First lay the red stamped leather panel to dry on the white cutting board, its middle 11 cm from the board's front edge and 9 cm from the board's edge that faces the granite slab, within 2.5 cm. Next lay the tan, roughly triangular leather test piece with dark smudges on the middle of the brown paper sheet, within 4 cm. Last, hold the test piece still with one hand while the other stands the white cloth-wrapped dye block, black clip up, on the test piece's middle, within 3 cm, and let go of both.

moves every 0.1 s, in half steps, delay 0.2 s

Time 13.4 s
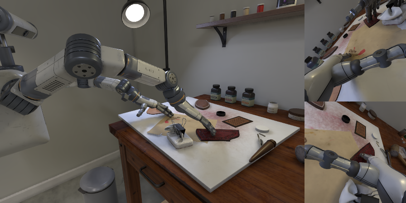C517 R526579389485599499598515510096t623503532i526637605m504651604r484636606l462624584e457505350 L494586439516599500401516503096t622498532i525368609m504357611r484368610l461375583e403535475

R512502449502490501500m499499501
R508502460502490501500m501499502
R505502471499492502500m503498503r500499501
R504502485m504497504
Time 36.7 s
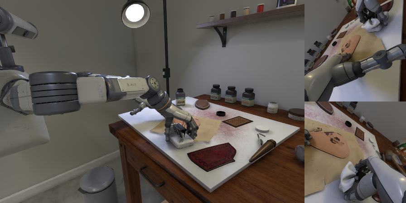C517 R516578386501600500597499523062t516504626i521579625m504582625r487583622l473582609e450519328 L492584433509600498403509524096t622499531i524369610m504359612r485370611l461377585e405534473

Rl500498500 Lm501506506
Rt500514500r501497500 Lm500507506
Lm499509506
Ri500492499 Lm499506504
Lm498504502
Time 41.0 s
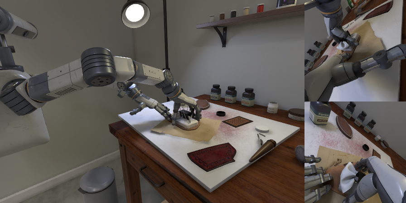C517 R528577419501600500591500542091t515491624i521597625m504597625r487598622l472596606e462511360 L492584432509600498403510524096t622499531i524369610m503358613r485370611l461377585e405534473

R500460500t500502500 L498504503m502508505
R501448498t500505500 L499494502m502506504
R500436500 L500480500m501505503
R500420500t500503500 L501462498m500503501
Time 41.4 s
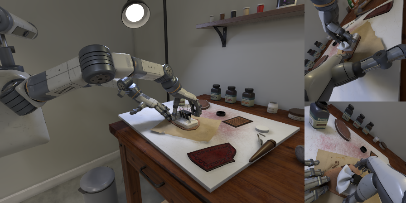C517 R528569419500600500591500542089t515494624i521597625m504597625r487598622l472596606e461508359 L492583433509600498403509524096t622499531i524369610m505360614r485370611l461377585e405533473

R496412492 L497442500m499499498
R489412479 L490426503m499496497
R481422463 L481416505
R477442452 L470412507m499497499
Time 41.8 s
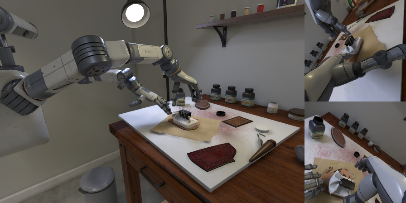C517 R527551417501600500591499542086t515496624i521597625m504597625r487598622l472596606e458502357 L491571433507600499403507524096t622499531i524369610m505362614r485370611l461377585e405527473

R480460454 L464418508e476442527
R486474466 L463430509e476446525
R491486478 L468444508e477460520
L478460506
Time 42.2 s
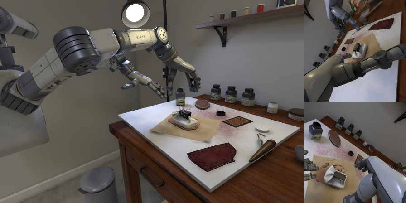C517 R523541408501600500591499542086t515496624i521597625m504597625r487598622l472596606e454499348 L484553435507600499403507524096t622499531i524369610m504359613r485370611l461377585e400515478

L488476503
R500500503
hold
R500500500
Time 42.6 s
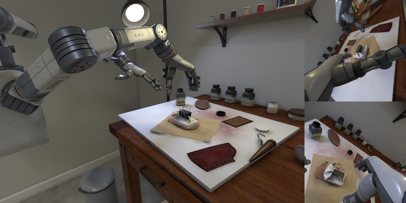C517 R522540406500600500591500542086t515496624i521597625m504597625r487598622l472596606e454500347 L480547435507600499403507524096t622499531i524369610m504359613r485370611l461377585e398511480

hold
hold
hold
hold
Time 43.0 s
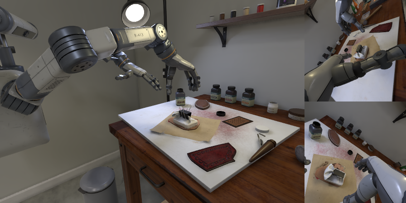C517 R522540406500600500591500542086t515496624i521597625m504597625r487598622l472596606e454499347 L480547435506600499403507524096t622499531i524369610m504359613r485370611l461377585e398512480

hold
hold
hold
hold
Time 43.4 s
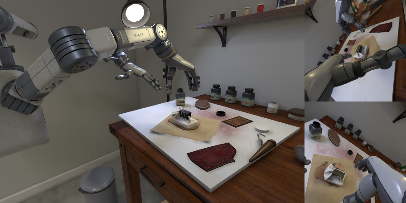C517 R522540406500600500591500542086t515496624i521597625m504597625r487598622l472596606e454499347 L480547435506600499403507524096t622499531i524369610m504359613r485370611l461377585e398512480

done
